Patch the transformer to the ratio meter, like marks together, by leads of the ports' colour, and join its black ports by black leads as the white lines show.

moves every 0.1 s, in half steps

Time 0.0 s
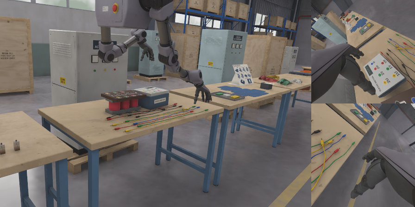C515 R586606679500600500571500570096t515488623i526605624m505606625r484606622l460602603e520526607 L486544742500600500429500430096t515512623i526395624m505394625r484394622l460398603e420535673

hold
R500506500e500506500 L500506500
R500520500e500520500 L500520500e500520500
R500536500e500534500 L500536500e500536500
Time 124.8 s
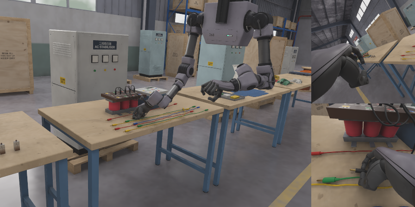C515 R474640657460587471460512591000t516534608i522554609m505544572r489541564l473538558e557554690 L566569546440580495579560513010t516471608i522437609m505456574r489460566l473462559e665553612

R501496501t502514494i499488493m500500497r500500497
R501492501m500500497l500500498
R501484501t502510496i499491495m500500497r500500497l500500498
R500478500t502507498i500494497m500500497l500500498
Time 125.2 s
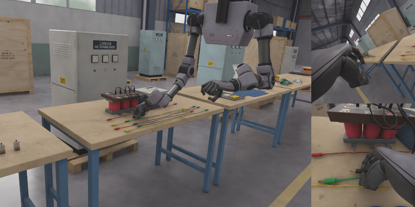C515 R474638657460587471460512591000t514534608i521554609m505544568r489541560l473538555e558554691 L566569546440580495579560513010t516471608i522437609m505456574r489460566l473462559e665553612

R500484500m500500497r500501497l500501498
Rt502507497m500500497r500501497l500501498
Ri499493497m500500497l500501498
hold
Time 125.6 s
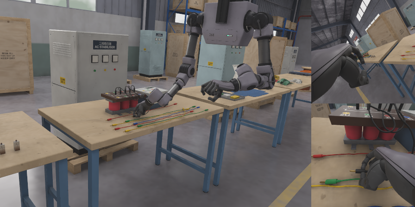C515 R474636657460587471460512591000t514534609i521554610m505544565r488542557l473539553e559555692 L566569546440580495579560513010t516471608i522437609m505456574r489460566l473462559e665553612

R500496500m500501498r500501498l500501498
R500478500
R499458501
R494438503
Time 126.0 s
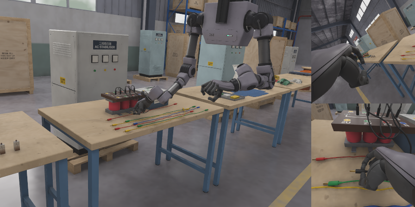C515 R474632657460587471460512591001t514534609i521554610m505545563r488543555l472540551e561555694 L566569546440580495579560513010t516471608i522437609m505456574r489460566l473462559e665553612

R490420504503498500500
R484404507510494496500t502509496i499492495l500501500
R480396511520488492500t502510496i499491495
R473394512527484491500t502512495i499490494
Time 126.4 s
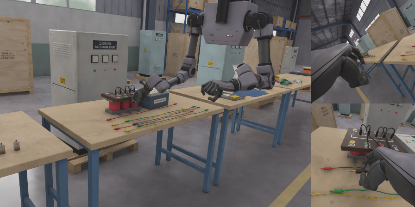C515 R471612659464590476456506589001t514534609i521554610m505545563r488543555l472540551e562555699 L566569546440580495579560513010t516471608i522437609m505456574r489460566l473462559e665553612

R469392516533482488500t503513494i499488493
R463400519536480488500t504514493i499487492
R460410519537478486500t504515492i499486491
R460422522537478486500
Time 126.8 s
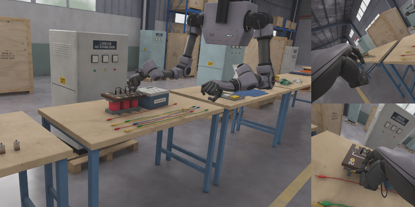C515 R463589664477597498440488579000t513534609i521554610m505545563r488543555l472540551e553554698 L566569546440580495579560513010t516471608i522437609m505456574r489460566l473462559e665553612

R457428522537480486500
R457438522537480486500
R456444523537478486500t504513493i499488492
R457454525536478488500t505515493i499487492
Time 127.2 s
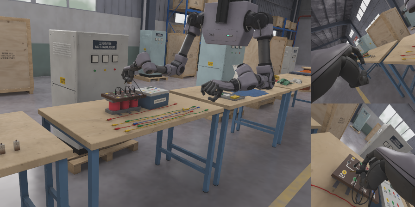C515 R454575670486597521427475564000t513534608i521554610m505545563r488543555l472540551e541551697 L566569546440580495579560513010t516471608i522437609m505456574r489460566l473462559e665553612

R457462525534478486500t504513494i499488493
R454466522536478485500t504515493i499487492
R453472523537480486500t504515492i499486491
R454482525536480488500
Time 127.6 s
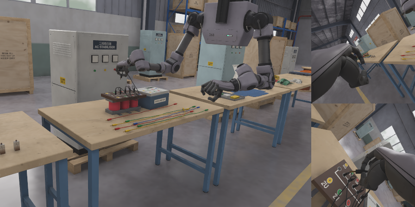C515 R446569676490590542417470546000t513534609i521553610m505545563r488543555l472540551e532548696 L566569546440580495579560513010t516471608i522437609m505456574r489460566l473462559e665553612

R456488526536478488500
R454498525536478488500
R452506525536478488500
R453524526534478486500
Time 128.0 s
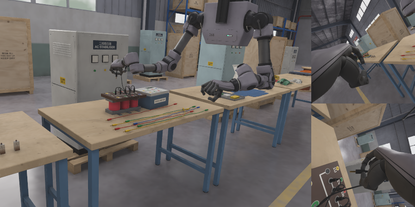C515 R434568683490575565407470521000t513534609i521553610m505545563r488543555l472540551e527545696 L566569546440580495579560513010t516471608i522437609m505456574r489460566l473462559e665553612

R456540526533480488500
R459568523524484490500
R467586518513490496500
R480588511
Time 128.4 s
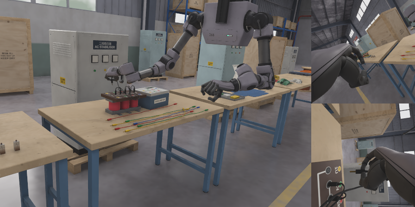C515 R426583688488564576404474507000t513534609i521553610m505545563r488543555l472540551e523543694 L566569546440580495579560513010t516471608i522437609m505456574r489460566l473462559e665553612

R491578506500498500500
R497562500
R500548500
R500526500
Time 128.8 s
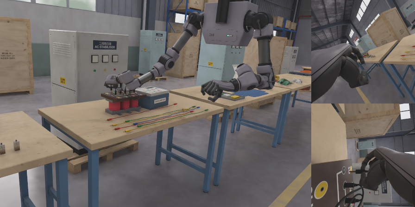C515 R425595689488564576404474507000t513534609i521553610m505545563r488543555l472540551e522542689 L566569546440580495579560513010t516471608i522437609m505456574r489460566l473462559e665553612

Rt505512495i499490494
Rt504508497i499493496m500500499r500501500
hold
hold
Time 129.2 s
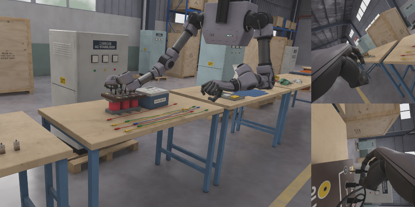C515 R425595689488565575404474507001t514534609i521554610m505545562r488543555l472540551e522541688 L566569546440580495579560513010t516471608i522437609m505456574r489460566l473462559e665553612

hold
R497508494
R496518490
R496516493
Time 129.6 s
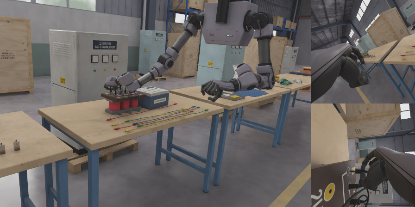C515 R425597688488565575404474507001t514534609i521554610m505545562r488544555l472540551e520540686 L566569546440580495579560513010t516471608i522437609m505456574r489460566l473462559e665553612

R496508501
R496504507
R494504508
R496504507
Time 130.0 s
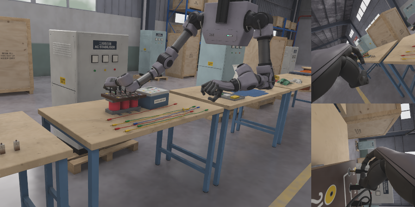C515 R424598689488565575404474507001t514534609i521554610m505545562r488544555l472540551e519539685 L566569546440580495579560513010t516471608i522437609m505456574r489460566l473462559e665553612

R497502506
R500504503
R503504497
R504502490
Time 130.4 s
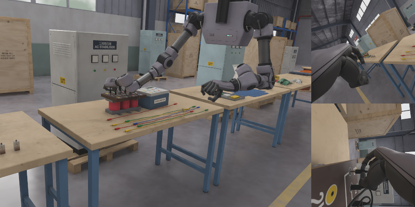C515 R424599689488565575404474507001t514534609i521554610m505545562r488544555l472540551e519539685 L566569546440580495579560513010t516471608i522437609m505456574r489460566l473462559e665553612

R506502486
R504500490
R503500494
Rt502509496m500500501
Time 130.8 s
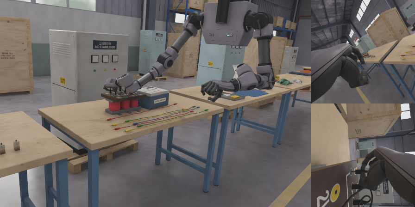C515 R425599687487565575404474507001t514534609i521554610m505545562r488544555l472540551e519539684 L566569546440580495579560513010t516471608i522437609m505456574r489460566l473462559e665553612

hold
Rt502510495i499492495
R501498496497500500500i499491494
R503498492496500501500t503511495
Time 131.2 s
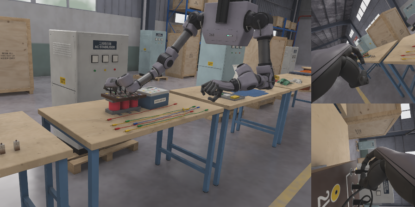C515 R425599687487565575404474507001t514534609i521554610m505545563r488543555l472540551e520539684 L566569546440580495579560513010t516471608i522437609m505456574r489460566l473462559e665553612

R503498492493500501500
R502500493489500500500
R501504496486502500500
R501506499482502501500
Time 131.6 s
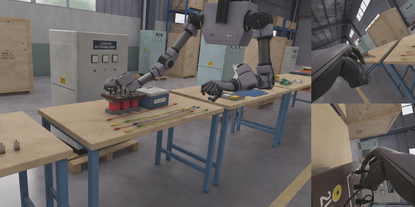C515 R425599685488572569404474510001t513534609i521554610m505545563r488543555l472540551e521541686 L566569546440580495579560513010t516471608i522437609m505456574r489460566l473462559e665553612

R501506501477502502500t504512494i499489493
R503508503472502502500t504514493i499487492
R501506501469502502500t505516492i499485490
R500504503466502502500t505518491i499484489
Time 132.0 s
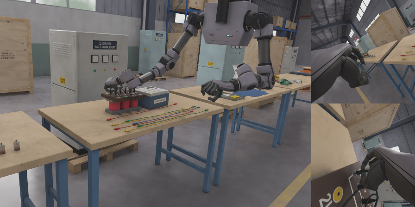C515 R425601685487583555405474516000t512534609i521554611m505545563r488544555l472540551e523543693 L566569546440580495579560513010t516471608i522437609m505456574r489460566l473462559e665553612

R501506501465502504500t506519490i499482487
R503508500467502504500t506520489i498481486
R504510499479502501500
R506514497
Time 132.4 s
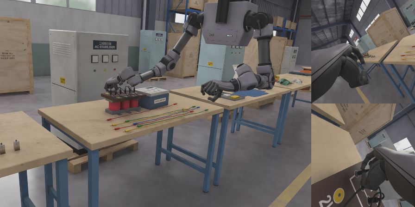C515 R425602685486592536405477523000t511535608i521555611m505545563r488544555l472540551e525545701 L566569547440580496579560513010t516471608i522437609m505456574r489460566l473462559e665553612

R506520497
R507526499
R510530502
R511530509
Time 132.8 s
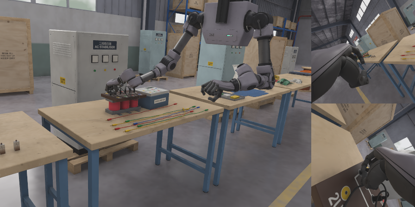C515 R426605684485592535406476523000t512538606i521545606m505546562r488544556l472540551e526545700 L566569546440580495579560513010t516471608i522437609m505456574r489460566l473462559e665553612

Rt506518492i499489492m500499500
hold
Rt507518492
Ri499490491
Rr500499500
R504512504t506512496i500497496m500498503r500498502l500499502
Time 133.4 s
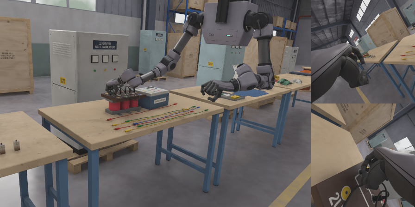C515 R426605683485593535406476523000t511539606i521543606m505547563r488543556l472540551e526545700 L566569546440580495579560513010t516471608i522437609m505456574r489460566l473462559e665553612

R500502500t505500500i501510501m500497508r500499505l501497505
R500502500t504490502i502519503m500495508r500497507l500499505
R499500499t504489502i502517503m500498509r500498508l501498506
R504488490500500500500i501511502m500500508r500499507l500499505
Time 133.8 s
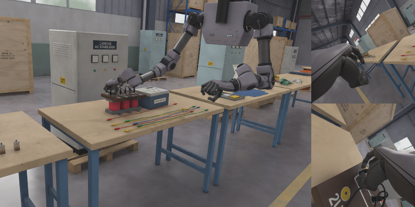C515 R426604683486592535406477523006t515531608i522561610m505542571r489540564l473538557e526545699 L566569546440580495579560513010t516471608i522437609m505456574r489460566l473462559e665553612

R506470480m500502508r500500506l500499503
R506446472r500500502
R508428465501498499500m500501500r500500499
R519424456499488490500m500500498
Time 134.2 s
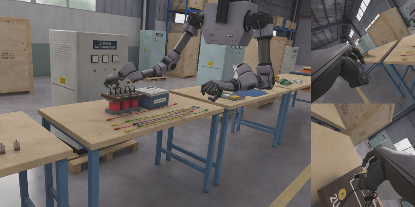C515 R428591676486593535405478521010t516529609i522564609m505544576r489540567l473537559e527545699 L566569546440580495579560513010t516471608i522437609m505456574r489460566l473462559e665553612

R531434448495478483500
R538462447492470477500
R542492445492464474500m500500499
R542510445492460474500
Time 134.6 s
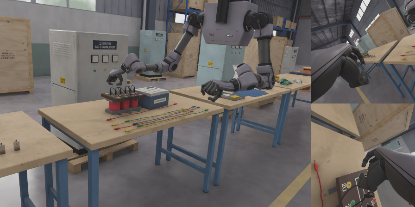C515 R436585665493596528400492502010t516529609i522564609m505544575r489540566l473537559e529546700 L566569546440580495579560513010t516471608i522437609m505456574r489460566l473462559e665553612

R542514445489458477500
R542516445488458481500
R545518446488456481500
R549516444485454484500
